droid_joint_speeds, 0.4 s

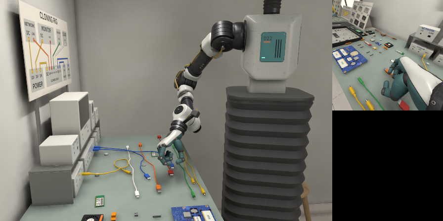R joints -49 32 118 -28 -32 108, 261 -343 72, 40 28 -87, 67 -74 7, 12, tips 17 28 106, 17 67 108, 6 44 74, -10 41 66, -22 39 60. Torso joints 446. Base. Camera 1144 -193 470, -96 -19 -21, -20 98 0

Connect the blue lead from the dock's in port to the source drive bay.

[0.00, -0.08, 0.04, 0.06, -0.09, 0.04, 0.87, 0.000, 0.000, 0.000, 0.000, 0.000, 0.000, 0.000, 0.000, 0.000, 0.000, 0.000, 0.000, 0.000, 0.000, 0.000, 0.000, 0.000, 0.000, 0.000]
